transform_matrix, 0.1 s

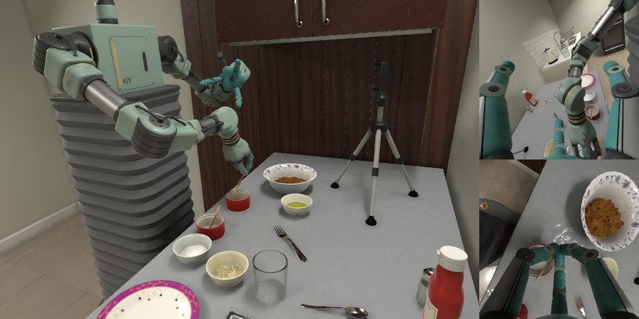R 401 165 125, 5 45 -89, 100 -5 4, 0, tips 0 -8 146, 5 4 146, -6 4 146. L 357 150 440, 28 -96 -7, -96 -29 5, 142, tips 0 82 147, 71 -41 147, -71 -41 147. Camera 882 -775 555, -44 83 -34, 89 45 -6
right matrix: 0.027 0.998 0.054 0.401 0.893 -0.049 0.448 0.165 0.450 0.036 -0.892 0.125; gripper: 0.000; thumb: 0.000 -0.008 0.146; index: 0.005 0.004 0.146; middle: -0.006 0.004 0.146
left matrix: 0.070 -0.956 0.284 0.357 -0.051 -0.288 -0.956 0.150 0.996 0.052 -0.069 0.440; gripper: 0.142; thumb: 0.000 0.082 0.147; index: 0.071 -0.041 0.147; middle: -0.071 -0.041 0.147

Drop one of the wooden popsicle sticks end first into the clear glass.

right matrix: 0.099 0.984 0.146 0.434 0.873 -0.156 0.462 0.132 0.477 0.081 -0.875 0.163; thumb: 0.000 0.005 0.139; index: -0.008 -0.005 0.136; middle: 0.008 -0.005 0.136
left matrix: 0.068 -0.956 0.284 0.357 -0.053 -0.288 -0.956 0.150 0.996 0.050 -0.070 0.440
